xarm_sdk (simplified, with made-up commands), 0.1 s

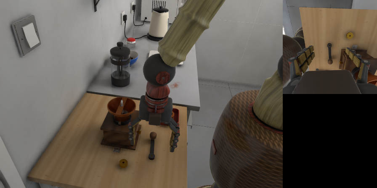R 449 114 73, -1 0 -100, 100 -1 -1, 116. Camera 465 588 608, 5 -81 -58, -99 -9 4
arm.set_servo_cartesian([449.4, 113.6, 72.8, -179.4, 0.3, 89.7])
arm.set_gripper_position(747)

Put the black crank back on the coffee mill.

arm.set_servo_cartesian([448.0, 113.6, 68.7, -179.6, 0.1, 89.4])
